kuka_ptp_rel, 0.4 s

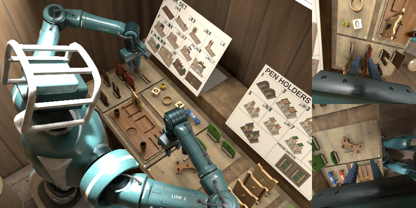R joints 81 57 -73 134 93 -100 -10, 322 -196 159, 0 0 -100, -100 5 0, 36. L joints 116 42 -124 94 -71 74 -52, 494 237 148, 0 0 -100, -99 11 0, 24. Torso joints 369. Base. Camera -95 -573 1191, 40 45 -80, 74 -67 -1

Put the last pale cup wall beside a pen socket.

R: PTP_REL {A1 -0.15, A2 0.07, A3 -0.10, A4 0.06, A5 -0.21, A6 0.13, A7 -0.04}
L: PTP_REL {A1 -5.21, A2 -0.59, A3 -0.27, A4 -17.98, A5 1.84, A6 1.28, A7 -16.37}
SET_torso({t1 1.2})
